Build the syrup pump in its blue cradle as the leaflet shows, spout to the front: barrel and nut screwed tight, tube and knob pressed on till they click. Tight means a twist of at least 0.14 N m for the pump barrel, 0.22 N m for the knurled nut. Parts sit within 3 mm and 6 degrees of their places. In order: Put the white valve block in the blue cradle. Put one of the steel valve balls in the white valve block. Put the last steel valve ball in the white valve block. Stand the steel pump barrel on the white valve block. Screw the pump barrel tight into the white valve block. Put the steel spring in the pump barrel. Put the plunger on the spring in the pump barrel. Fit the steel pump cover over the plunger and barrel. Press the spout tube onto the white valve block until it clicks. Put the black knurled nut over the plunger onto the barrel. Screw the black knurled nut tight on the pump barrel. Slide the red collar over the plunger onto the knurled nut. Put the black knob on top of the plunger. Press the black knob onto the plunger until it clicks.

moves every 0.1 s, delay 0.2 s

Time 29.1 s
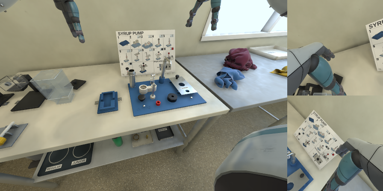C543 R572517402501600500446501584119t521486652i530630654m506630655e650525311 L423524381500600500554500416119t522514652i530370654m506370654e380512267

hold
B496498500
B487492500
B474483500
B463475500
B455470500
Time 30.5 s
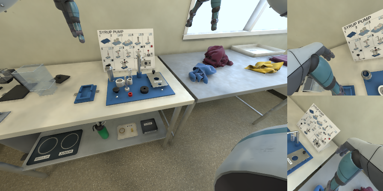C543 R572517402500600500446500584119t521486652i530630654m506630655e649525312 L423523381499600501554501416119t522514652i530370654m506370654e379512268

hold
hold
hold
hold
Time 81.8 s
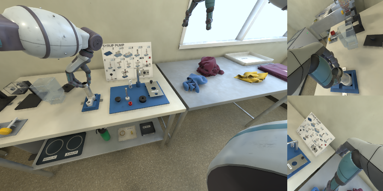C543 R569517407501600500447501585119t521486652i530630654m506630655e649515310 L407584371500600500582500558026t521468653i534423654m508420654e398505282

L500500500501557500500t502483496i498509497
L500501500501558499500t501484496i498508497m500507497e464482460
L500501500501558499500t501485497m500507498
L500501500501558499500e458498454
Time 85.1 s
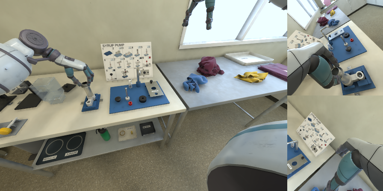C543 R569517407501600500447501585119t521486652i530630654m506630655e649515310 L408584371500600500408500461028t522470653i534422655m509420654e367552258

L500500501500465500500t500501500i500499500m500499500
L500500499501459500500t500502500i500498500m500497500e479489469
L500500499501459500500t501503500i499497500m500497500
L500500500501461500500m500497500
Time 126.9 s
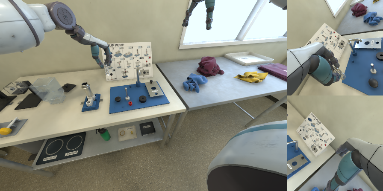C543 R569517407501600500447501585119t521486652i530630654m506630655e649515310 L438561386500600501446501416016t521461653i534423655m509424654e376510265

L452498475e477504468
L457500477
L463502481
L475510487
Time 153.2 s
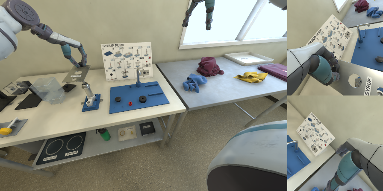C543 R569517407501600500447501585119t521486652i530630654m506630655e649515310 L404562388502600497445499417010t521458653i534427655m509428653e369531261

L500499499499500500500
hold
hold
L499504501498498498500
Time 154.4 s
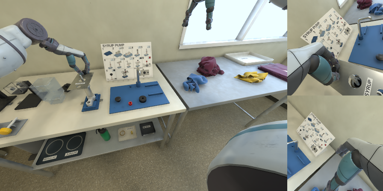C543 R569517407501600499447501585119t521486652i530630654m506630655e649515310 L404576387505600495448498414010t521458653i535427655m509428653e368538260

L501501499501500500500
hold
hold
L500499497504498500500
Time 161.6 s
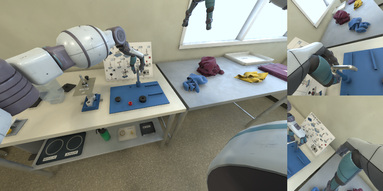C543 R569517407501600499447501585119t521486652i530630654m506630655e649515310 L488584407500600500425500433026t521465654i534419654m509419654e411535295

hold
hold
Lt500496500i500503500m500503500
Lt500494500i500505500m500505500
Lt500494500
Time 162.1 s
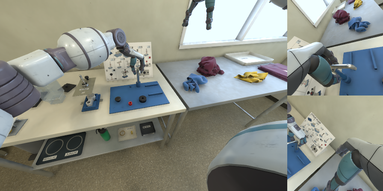C543 R569517407501600500447501585119t521486652i530630654m506630655e649515310 L488585407500600500425500433026t521465654i534419654m509419654e411536295

Lt500494500i500505500m500505500
Lt500495500i500505500m500505500
Lt500499500i500502500m500505500
Li500499500m500505500
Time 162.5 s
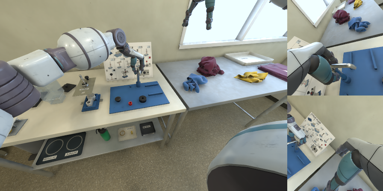C543 R569517407501600500447501585119t521486652i530630654m506630655e649515310 L488585407500600500425500433014t521459654i534424655m509425654e411536295

Lm500505500
Lt501493498i499504499m500501499
Lt501487496i499507498m500502498
Lt501489497i499506499
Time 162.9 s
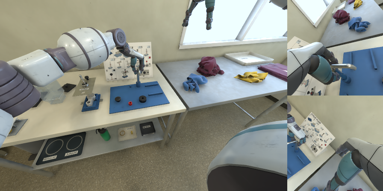C543 R569517407501600500447501585119t521486652i530630654m506630655e649515310 L487585407500600500425500433012t521459654i534424655m509430655e411536295

Lt501488497i499506498m500503498
Lt502488497i499507498m500504498
Lt502487496i498508497m500505498
hold
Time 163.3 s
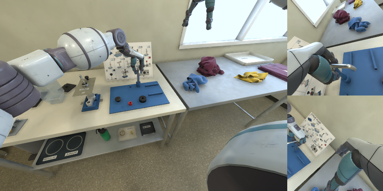C543 R569517407501600500447501585119t521486652i530630654m506630655e649515310 L488585407500600500425500433009t521456653i534425655m509429654e411536295

Lt502487496
Lt502486496i499509498
L500494500
L500483500
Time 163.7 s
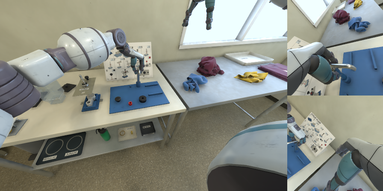C543 R569517407501600500447501585119t521486652i530630654m506630655e649515310 L488585407500600500425500433009t521456653i534424655m509430654e411536295

L499470499t502486496i498510497m499505498
L499461498e501477499
L493457495t502483494i497511496m499505497e496475496
L484457489499501500500e488478491
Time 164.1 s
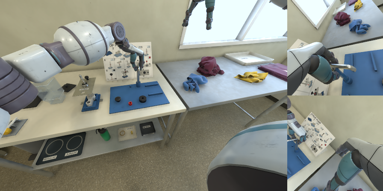C543 R569517407501600499447501585119t521486652i530630654m506630655e649515309 L487577407500600500425500433008t521456653i535425655m509430654e411533295

L473462482e477482485
L465467477e469483480
L460476474499500500500
L458482472
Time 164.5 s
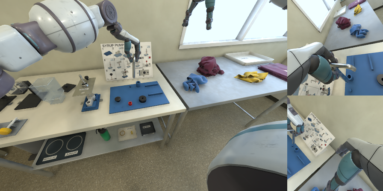C543 R569517407501600500447501585119t521486652i530630654m506630655e649515310 L477558401500600500425500434007t520455653i534424655m508431653e402523289

L458485471e464497474
L457489471498500500500e466497473
L457491470e466499470
L456492470e467501469
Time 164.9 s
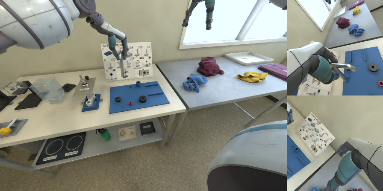C543 R569517407501600499447501585119t521486652i530630654m506630655e649515310 L462552390500600500425500434007t520455653i534424655m508431653e390521281

L456495470498501499500e469504469
L456495470e471504469
L455498470t503484495i498513496m500504499e472505468
L455498471e474505468
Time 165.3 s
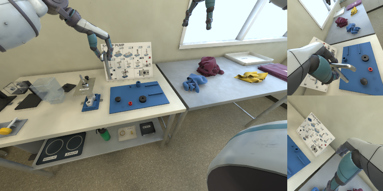C543 R569517407501600500447501585119t521486652i530630654m506630655e649515310 L444549378501600499425500434007t520455653i534424655m508431653e376521268

L456498471e476502467
L457499470498501500500e478502467
L460500472
L464503476
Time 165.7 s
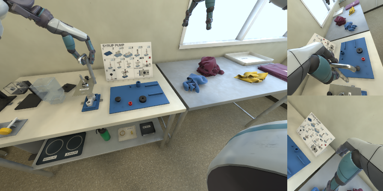C543 R569517407501600500447501585119t521486652i530630654m506630655e649515310 L425549365501600498425499434007t520455653i535425655m508431653e364524254

L473505483
L483513489
L493513495
L498506498
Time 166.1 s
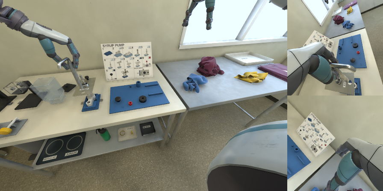C543 R569517407501600500447501585119t521486652i530630654m506630655e649515310 L412550356501600497424499435007t520455653i535425655m508431653e357526242

L500501500
hold
hold
L494503500501495493500e495506491
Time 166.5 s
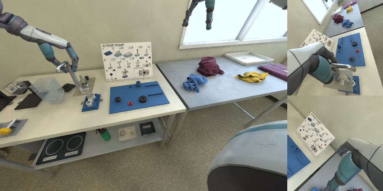C543 R569517407501600499447501585119t521486652i530630654m506630655e649515310 L410553355501600496424498435007t520455653i535425655m508431653e356528240

L489506499501491486500e490516481
L485507498502492485500t504484495i497513495
L488506498502497489500
L494504499501499494500
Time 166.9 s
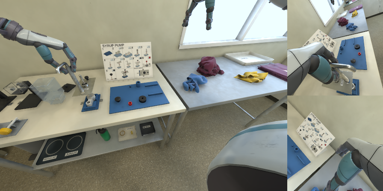C543 R569517407501600499447501585119t521486652i530630654m506630655e649515310 L407554355515599499431510429007t520455653i535425655m508431653e353533235

L499503500
L500502500500500500500
L498501499
hold
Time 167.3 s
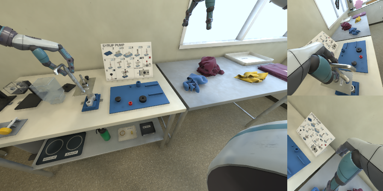C543 R569517407501600500447501585119t521486652i530630654m506630655e649514310 L406556355520598500432514428007t521455653i535425655m508431653e352536233

L498500499
L501501500500500502500i497513495m500503499
L505502501499500504500
L510504502498500507500
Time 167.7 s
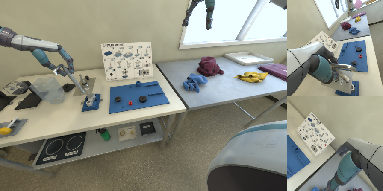C543 R569517407501600500447501585119t521486652i530630654m506630655e649515310 L405556355520598500432514428007t521455653i535425655m508431653e352536233

L512507503498500508500
L511514503499500507500
L508522502499500505500e502500505
L503528501e500506501
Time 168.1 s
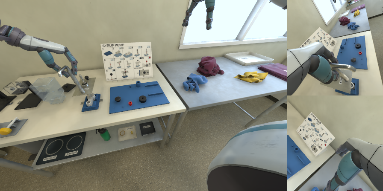C543 R569517407501600500447501585119t521486652i530630654m506630655e649514310 L409559355511599498431506428007t521455653i535425655m508431653e353534236

L500529500500500501500e499510499
L499525500
L500518500
L501511500
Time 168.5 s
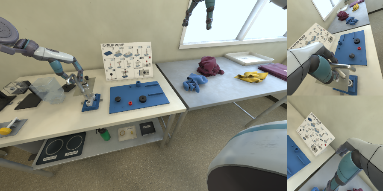C543 R569517407501600499447501585119t521486652i530630654m506630655e649514310 L410570356507600497431502428007t521455653i535425655m508431654e354536236

L501507500
Li496514495m501502499
hold
hold
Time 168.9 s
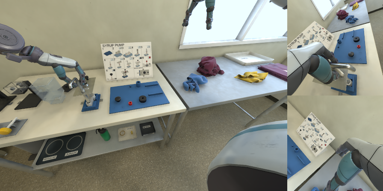C543 R569517407501600500447501585119t521486652i530630654m506630655e649514310 L410575356507600497431503428007t521455653i535425655m508431654e353539236

L499501499501501502500
L499502498502502503500
L500503499
L500503499501500501500
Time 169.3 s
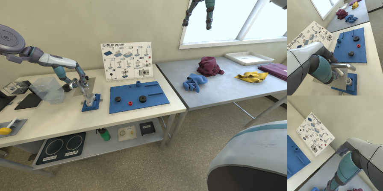C543 R569517407501600500447501585119t521486652i530630654m506630655e649514310 L410575356505600498430502429007t521455653i534424655m509431654e353539235

L500504500
L500504500
L500506500
L500507500
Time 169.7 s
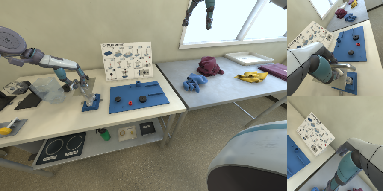C543 R569517407501600500447501585119t521486652i530630654m506630655e649514310 L410577355504600499429502429007t521455653i534424655m509431653e353540235

hold
L500501500
hold
hold
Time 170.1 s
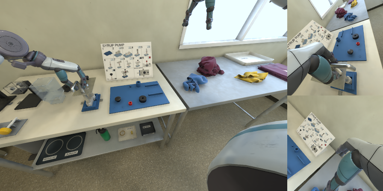C543 R569517407501600500447501585119t521486652i530630654m506630655e649514310 L410579355504600499429502429008t521456653i534424655m509431653e353541235

L500499500500499500500
L500500500500498500500
L500502500
L500504500
L500506500e500499500
L499508500
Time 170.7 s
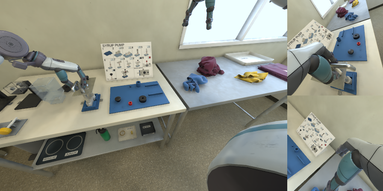C543 R569517407501600500447501585119t521486652i530630654m506630655e649514310 L410580355504600499431502428007t521456653i534424655m509431653e353541234

L499508500
hold
hold
Lt503480493i497516494m500503499
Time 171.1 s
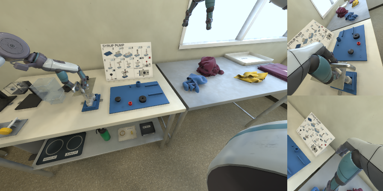C543 R569517407501600500447501585119t521486652i530630654m506630655e649515310 L410580356504600500431503428007t521455653i534424655m509431653e352541234

Lt505470488i497521492m499508497
Lt505468486i496522491m499509496
Li496523491
hold
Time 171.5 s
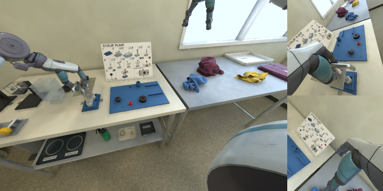C543 R569517407501600500447501585119t521486652i530630654m506630655e649515310 L410580356504600500431503428007t521455653i534425655m509431653e352541234

hold
L499510500
L499513500
L499516500
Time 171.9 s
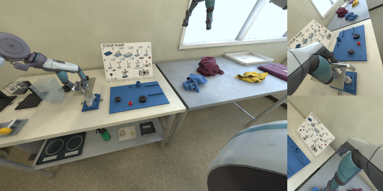C543 R569517407501600500447501585119t521486652i530630654m506630655e649515310 L410580356504600500431503428005t520454652i535425655m508431653e352541234

L499518500t505469486i496519493m499512494
L499520501
L499522501
L499519502
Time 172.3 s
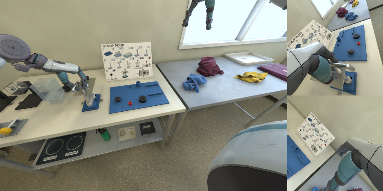C543 R569517407501600500447501585119t521486652i530630654m506630655e649515310 L410581356504600500431503428003t520452652i535424655m508433652e352542234

hold
hold
L499509502
L499504502
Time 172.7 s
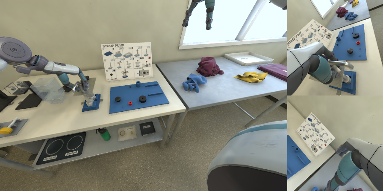C543 R569517407501600500447501585119t521486652i530630654m506630655e649515311 L409583356504600500431503428000t519450651i536423655m507439649e352543234

L499503503
L500503502
hold
hold
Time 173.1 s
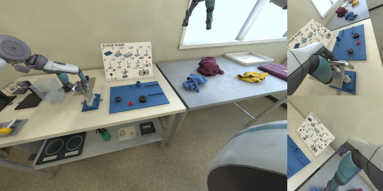C543 R569517407501600500447501585119t521486652i530630654m506630655e649515310 L410582355504600499431502428000t519450651i536423655m507439650e352543234

Lt505478491i496515495m500503498
Lt501493498i498505499m500501500
Lt500501500i500499500m500499500
L500503502
Lt500501500m500499500
L500502501i499500500m500498501
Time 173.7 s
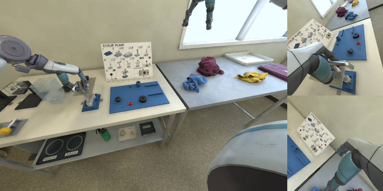C543 R569517407501600500447501585119t521486652i530630654m506630655e649515310 L410582355504600499431502428002t519452651i537421655m507438650e352543234

Lt500502500i500498500m500496501
Lt501508500i499494499m500487502
Lt502512501i499493499m501481503
Lt502512501i497497499m502483503
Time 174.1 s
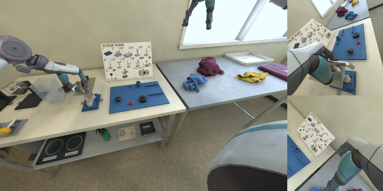C543 R569517407501600500447501585119t521486652i530630654m506630655e649515310 L410583355504600499431502428009t519456652i537419655m507433651e352543234

Lt501506501i498501500m502492502
Lt501501501i498504500m501499501
Lm500501501
hold
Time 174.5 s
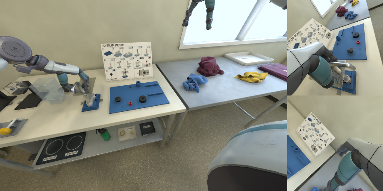C543 R569517407501600500447501585119t521486652i530630654m506630655e649515310 L410583355504600499431502428029t521466653i534416654m509418654e352543234

Li500501500
hold
L500499500
hold
L500499500
hold
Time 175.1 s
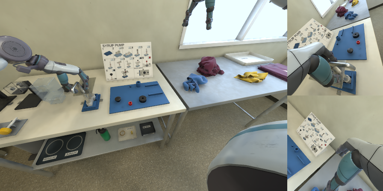C543 R569517407501600500447501585119t521486652i530630654m506630655e649515310 L410582355504600499431502428026t521465653i534419654m509419654e352543234

hold
L500487500t500504500i500496500m500496500e500491501
L500473500t500507500i500493500m500493500e501484503
L500460500t500510500i500490500m500490500e501480502
L502456500t500511500i500489500m500489500e502479504
